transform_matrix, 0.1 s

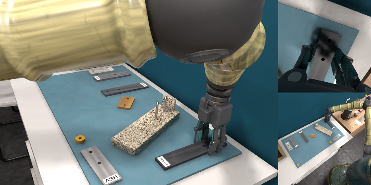R 633 -702 29, 0 -1 -100, -56 -83 0, 50. Base. Camera -57 -766 515, 82 37 -45, 43 -90 5
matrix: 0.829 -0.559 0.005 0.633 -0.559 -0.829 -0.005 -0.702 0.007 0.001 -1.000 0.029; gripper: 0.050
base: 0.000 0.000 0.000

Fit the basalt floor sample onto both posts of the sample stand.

matrix: 0.848 -0.530 0.011 0.636 -0.530 -0.848 -0.008 -0.689 0.014 0.001 -1.000 0.050; gripper: 0.038
